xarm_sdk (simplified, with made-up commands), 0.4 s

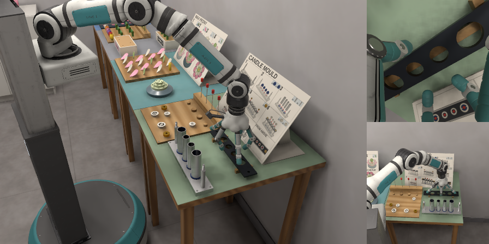R 502 -513 39, 0 0 -100, 98 -21 0, 73, tips 0 -45 147, 111 -36 131, 26 36 147, -26 36 146, -111 -36 131. Camera -177 -1219 799, 45 69 -56, 84 -54 0
arm.set_servo_cartesian([502.4, -512.8, 39.1, 180.0, -0.1, 78.0])
arm.set_gripper_position(392)
arm.move_thumb(0.0, -44.8, 146.6)
arm.move_index(111.3, -35.9, 130.8)
arm.move_middle(25.8, 36.0, 146.8)
arm.move_ring(-26.2, 35.6, 146.3)
arm.move_little(-111.0, -36.3, 130.9)

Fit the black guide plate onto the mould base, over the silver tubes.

arm.set_servo_cartesian([502.3, -513.1, 34.7, 179.9, 0.0, 78.1])
arm.set_gripper_position(395)
arm.move_thumb(0.0, -44.2, 146.1)
arm.move_index(113.3, -36.5, 128.7)
arm.move_middle(25.9, 36.3, 146.8)
arm.move_ring(-26.1, 36.0, 146.7)
arm.move_little(-112.9, -36.2, 128.9)
